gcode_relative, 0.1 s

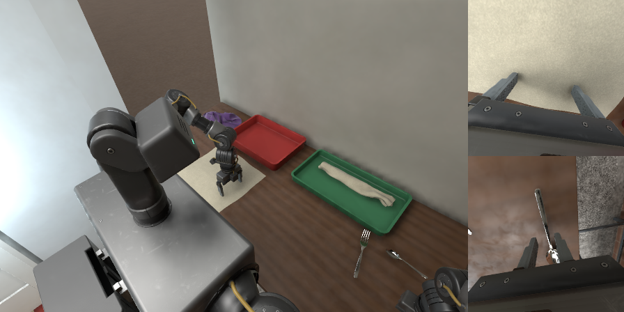R 452 -463 865, -1 0 -100, 3 -100 0, 34. L 452 316 839, 0 0 -100, 100 1 0, 107. Base. Camera 10 -310 1755, 44 58 -68, 73 -67 -9

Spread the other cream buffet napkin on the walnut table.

G4 P0
